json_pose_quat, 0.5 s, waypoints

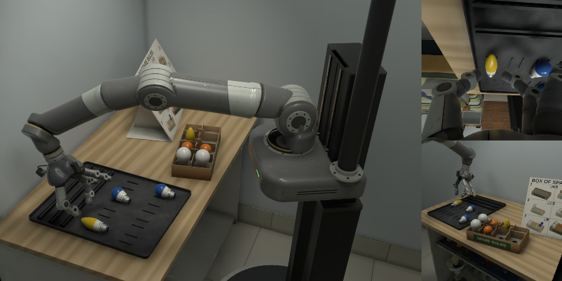R 687 -49 90, -35 19 -92, -48 -88 0, 40, tips 0 -33 176, 30 122 159, 0 30 178, -30 125 156. Base. Camera 455 1196 1160, -11 -82 -56, -99 12 3
{"arm": {"position": [0.687, -0.049, 0.090], "rotation": [0.052, -0.948, 0.244, 0.196], "gripper": 0.040, "thumb": [0.000, -0.033, 0.176], "index": [0.030, 0.122, 0.159], "middle": [0.000, 0.030, 0.178], "ring": [-0.030, 0.125, 0.156]}, "base": [0.000, 0.000, 0.000]}

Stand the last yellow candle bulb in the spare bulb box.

{"arm": {"position": [0.675, -0.041, 0.038], "rotation": [0.051, -0.949, 0.239, 0.196], "thumb": [0.000, -0.032, 0.176], "index": [0.030, 0.125, 0.156], "ring": [-0.030, 0.125, 0.157]}}
